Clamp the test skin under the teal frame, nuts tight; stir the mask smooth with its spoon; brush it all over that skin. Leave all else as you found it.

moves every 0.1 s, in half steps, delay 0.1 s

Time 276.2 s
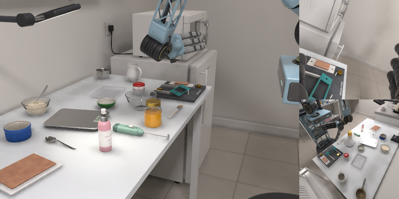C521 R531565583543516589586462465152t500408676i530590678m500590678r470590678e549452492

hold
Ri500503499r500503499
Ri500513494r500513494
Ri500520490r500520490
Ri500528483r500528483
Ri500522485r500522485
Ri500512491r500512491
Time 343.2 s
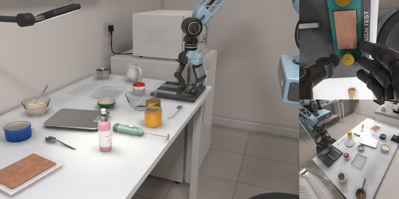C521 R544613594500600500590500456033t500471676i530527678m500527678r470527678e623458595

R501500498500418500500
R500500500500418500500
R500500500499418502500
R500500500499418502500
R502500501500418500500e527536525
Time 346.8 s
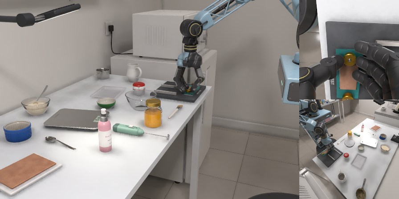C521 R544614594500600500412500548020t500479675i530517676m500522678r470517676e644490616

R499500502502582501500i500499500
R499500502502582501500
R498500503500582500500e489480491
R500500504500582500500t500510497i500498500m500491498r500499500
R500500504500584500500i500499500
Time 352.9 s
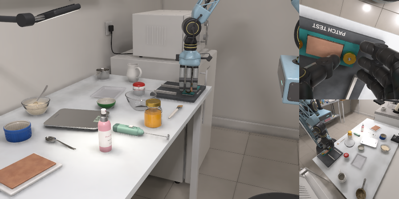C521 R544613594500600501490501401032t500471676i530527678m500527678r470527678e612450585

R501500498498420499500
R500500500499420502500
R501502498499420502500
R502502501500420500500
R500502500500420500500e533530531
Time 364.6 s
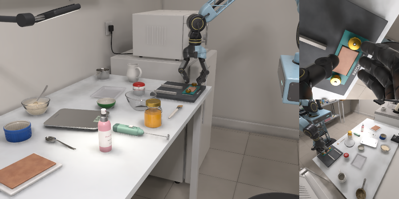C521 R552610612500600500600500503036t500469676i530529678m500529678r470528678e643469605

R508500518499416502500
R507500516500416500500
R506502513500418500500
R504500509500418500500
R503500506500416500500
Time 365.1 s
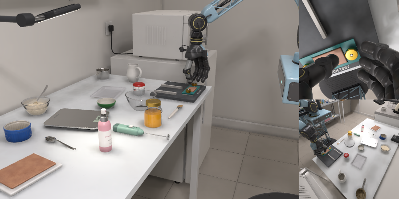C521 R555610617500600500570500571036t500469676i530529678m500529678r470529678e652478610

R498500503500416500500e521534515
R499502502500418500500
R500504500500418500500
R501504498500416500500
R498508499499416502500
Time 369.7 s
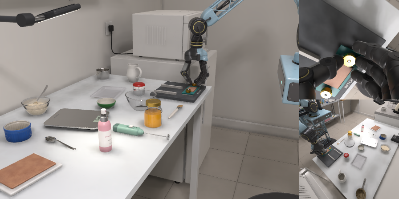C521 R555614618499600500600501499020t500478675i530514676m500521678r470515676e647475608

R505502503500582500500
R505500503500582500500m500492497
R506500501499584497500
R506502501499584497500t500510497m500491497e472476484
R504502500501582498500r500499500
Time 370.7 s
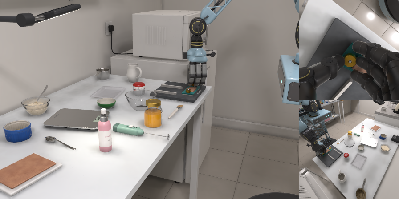C521 R555614619499600500507500400019t500480675i530514676m500523679r470514676e632460598

R502502501498582499500
R502500501498582499500t500507498m500488496e470484480
R500500500500582500500
R500500500501582498500t500506498
R499500502500582500500
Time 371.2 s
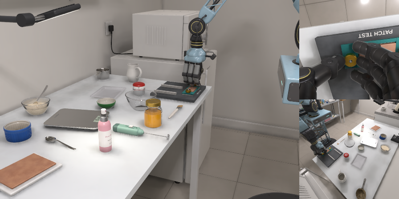C521 R555614619500600500443500418019t500481675i530514676m500523679r470514676e623455592

R499500502500582500500t500506498
R498500503500580500500
R498500503501580498500
R498500503500580500500t500505499r500501501
R498500503502582501500
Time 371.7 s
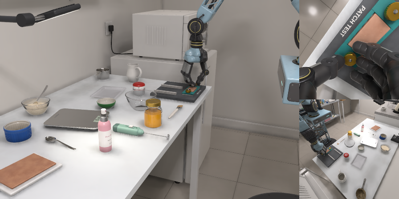C521 R555614618500600500401500486019t500480675i530514676m500523678r470514676e613450585

R500502504502580501500e470492480
R499502502500554500500t500507498m500491497
R500502500500522500500i500501501m500493498
Rt500505498m500494499r500501500
Rt500503499i500502501m500495499
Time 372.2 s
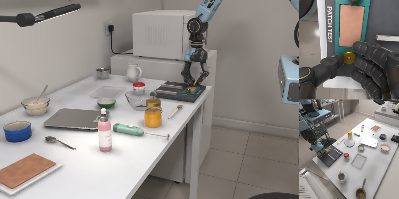C521 R555614619500600500408500539018t500479676i530514676m500520677r470515677e607448581

Rm500496499
R498502499t500502500i500501500m500498499
R498500499500500500500t500501500i500499500m500500499r500499500
R498498499t500500499i500500499m500501500r500501500
R498496499500496500500t500500499i500501500m500501500
R498494499500470500500t500499500m500502500r500502500
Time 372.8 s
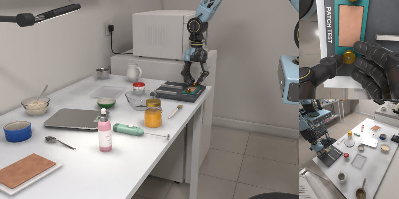C521 R555614619500600500408500540020t500477676i530515677m500521677r470516677e607448581

R500496500500440500500t500498500i500503500m500503500r500503500
R502498501500422500500t500494500i500508500m500506500r500507500
R501500498500418500500t500494500i500509501m500506501r500509501
R499500497500420500500i500508501m500504500
R501502498500420500500m500501500
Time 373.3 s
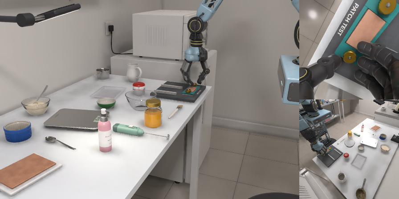C521 R555613619500600500402500482031t500472676i530523677m500527678r470523677e613449584

R500500500500420500500
R501500498498420499500r500501500
R501500498500418500500
R502502501500418500500r500501500
R500500500500420500500
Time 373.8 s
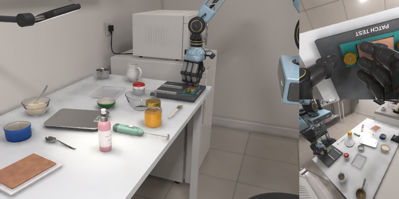C521 R555613619500600500440500420033t500471676i530526678m500527678r470526678e622453591

R500500500500420500500
R501500498500420500500
R501500498500420500500e539528528
R500502500500420500500
R502502501500420500500
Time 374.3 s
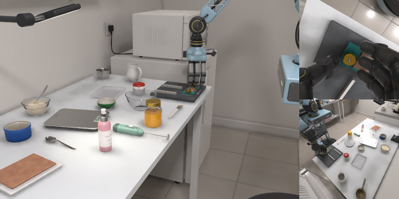C521 R555613619500600500510500400033t500471676i530526678m500527678r470527678e632459597

R501500498500418500500
R499500497499418502500
R500500500500420500500
R502500501500420500500
R500500500500420500500
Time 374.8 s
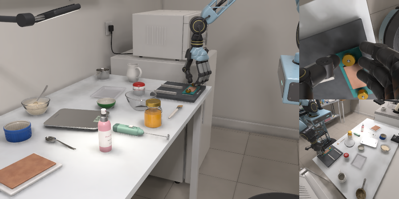C521 R556613619500600500570500428033t500471676i530526678m500527678r470527678e640466603

R500500500500420500500
R500500500500420500500
R500500500498418499500
R500500500500418500500e528536519
R500502500499420502500
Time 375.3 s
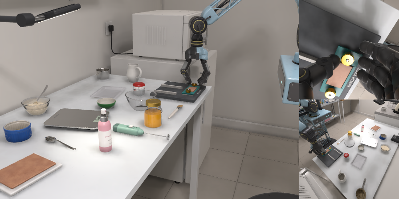C521 R556613619500600500600500502033t500471676i530526678m500527678r470527678e647473607

R500502500500420500500
R500500500500420500500
R500500500500418500500
R500500500500418500500
R500500500500420500500
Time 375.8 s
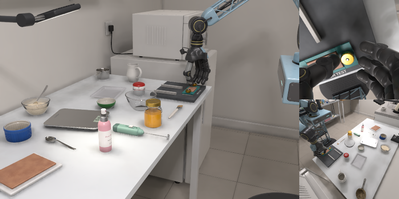C521 R556613619500600500572500570033t500471676i530526678m500527678r470527678e653482611

R498500499499420502500
R500500500500420500500
R499500502500418500500e516530512
R498500499498418499500
R500500500500420500500
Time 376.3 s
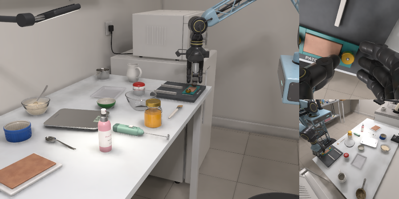C521 R555613619500600500505500600033t500471676i530526678m500527678r470527678e657488614

R498500499500420500500
R499500497500418500500
R500500500500418500500e514528508
R500500500500420500500
R500504500500420500500
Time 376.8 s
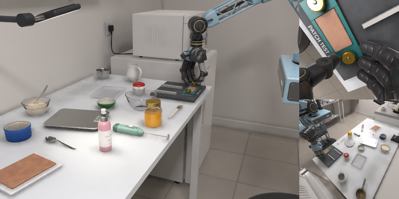C521 R555613619500600500436500577033t500471676i530526678m500527678r470527678e660495616

R498508499500422500500
R499508497500446500500
R500504500500478500500
hold
R500500500500500500500
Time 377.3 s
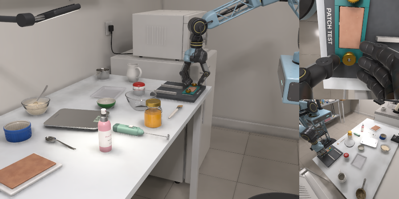C521 R555614619500600500408500540033t500471676i530526678m500527678r470527678e662499617

hold
Rt500501500
Rt500505500i500496500m500496500r500496500
R498502499500502500500m500493500r500493500
Rt500505500i500496500m500496500r500496500
Rt500505500i500496500m500496500r500496500
Rt500500499i500496500m500496500r500496500
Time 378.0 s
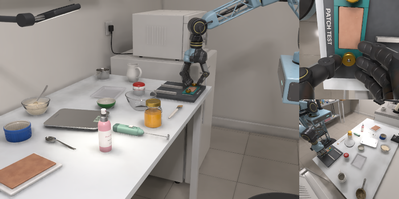C521 R555615619500600500409500541024t500475676i530523678m500522678r470522678e662499617

Ri500496500
Rt500504499i500499500m500499500r500500499
R501500498t500510497i500498499m500498499r500499499
Rt500515496i500496498m500495498r500497499
Ri500495498r500496499
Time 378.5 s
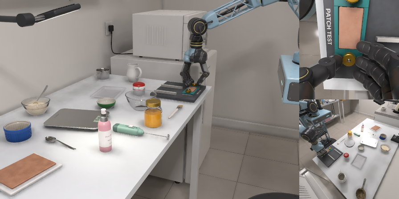C521 R555615619500600500409500541022t500477675i530521678m500522678r470519677e662499617

R498500499500524500500i500493497m500493497
R497500501500558500500e494494499
R497500501500578500500i500493498m500492497
R498500503500582500500i500498500
R498500503500582500500m500492498
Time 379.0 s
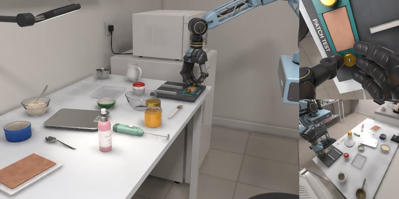C521 R555615619500600500433500574020t500479675i530515676m500522678r470515676e661498617

R498500503500582500500t500511496
R496500502500582500500e490480494
R493500500502584501500
R494500503502584501500
R495500504502582501500e485480494
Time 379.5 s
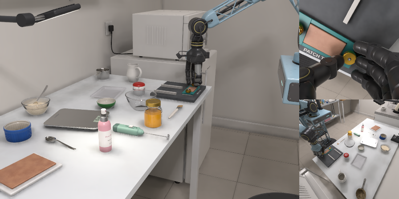C521 R556614618501600500494500600019t500479675i530515676m500521678r470515676e658491615

R497502505502582501500
R496502507502584501500
R498500508502584501500
R498502508500584500500e484478491
R500502507501582498500t500510497e483478493
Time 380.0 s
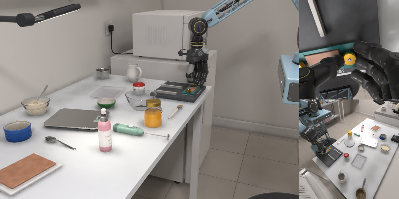C521 R555614618500600500569501573019t500479675i530515676m500521678r470515676e655485613

R499502509501582498500
R502502508503584499500
R502502508503584499500m500492497
R504502509501584498500
R504502509501582498500e480476486
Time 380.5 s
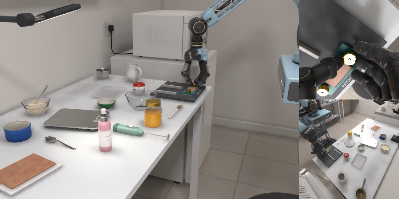C521 R555614618500600500599501514019t500479675i530515676m500521678r470515676e649478610

R505502507501582498500t500509497e480476486
R505502503501584498500e477472484
R505502503501584498500
R505502503501582498500
R506502501501582498500
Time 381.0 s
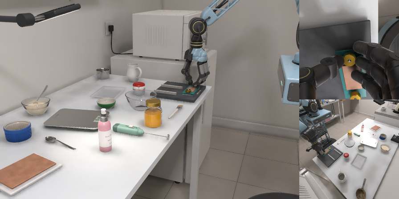C521 R555614618500600500578500437019t500479675i530515676m500521678r470515676e643471606

R506502501500584500500
R504502500500584500500
R504502500498582499500t500510497i500499500m500492498r500499500
R502502501499582497500m500491498e470480485
R502502501499582497500
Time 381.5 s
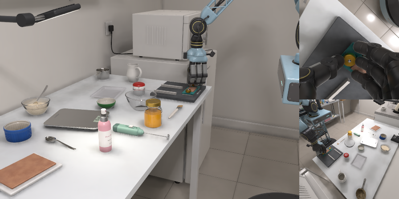C521 R555614619499600500515500401019t500480675i530515676m500522678r470515676e636463600

R503502499500582500500m500490497
R503502499500584500500t500507498
R501502498500584500500t500506498m500491497
R500502500500582500500i500501500
R500502500500582500500t500505498r500501500
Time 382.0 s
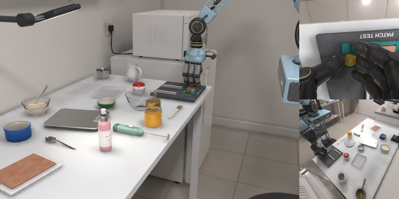C521 R555614619500600500443500418019t500481675i530515676m500522678r470514676e627457595

R499502502498582499500m500490497
R499502502500582500500t500505499
R499502502501582498500t500506498
R499502502501582498500
R498502503500582500500e467490481
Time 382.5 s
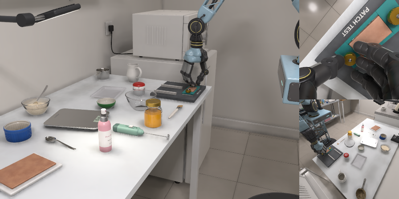C521 R555614618500600500402500478019t500480676i530515676m500522678r470515676e617452588

R498502503500580500500
R500502504500576500500
R497500505502556501500
R500500504502528501500e479494485
Rt500504499i500502501m500494498r500501501
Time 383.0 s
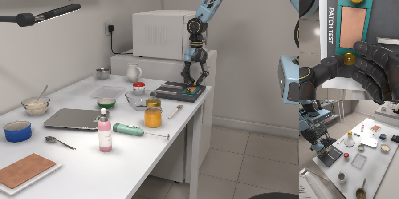C521 R555614619500600500407500538018t500479676i530516676m500520678r470515676e609449583

Rt500503499m500495499r500502501
Rm500496499
Rt500502499i500501500m500498499r500501500
R497500501500502500500t500501500i500499499m500499500r500499499
R499498502t500500499i500499499m500501500r500499499
R500496500500500500500t500499500i500500499r500500499
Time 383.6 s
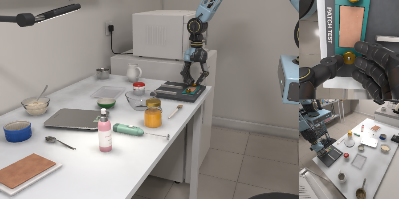C521 R555614619500600500408500539018t500478676i530517677m500520677r470517677e608448582

R500496500500480500500i500501500m500502500r500502500
R498496499500448500500t500499500i500502500m500502500
R500498500500426500500t500495500i500506501m500506500r500507501
R501500498500420500500t500493500i500508501m500506500r500508501
R501500498500418500500i500508501m500504500r500508501
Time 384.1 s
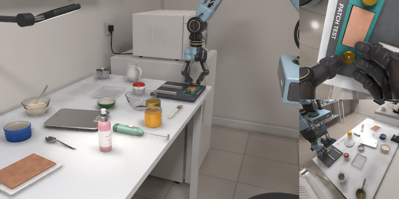C521 R555613619500600500400500509023t500477676i530518676m500523678r470519676e612449584

R498500499500418500500i500505501r500505501
R500500500500420500500i500503501
R501500498500420500500
R501500498500420500500
R501500498500420500500
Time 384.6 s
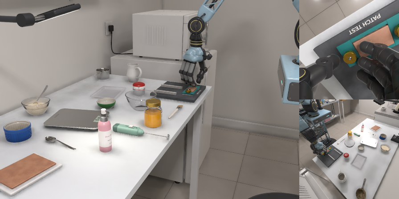C521 R555613619500600500417500445032t500471676i530526678m500527678r470526678e621453590

R500500500500418500500
R501502498500418500500
R500500500500420500500
R501500498498420499500e541530529
R500500500497420501500
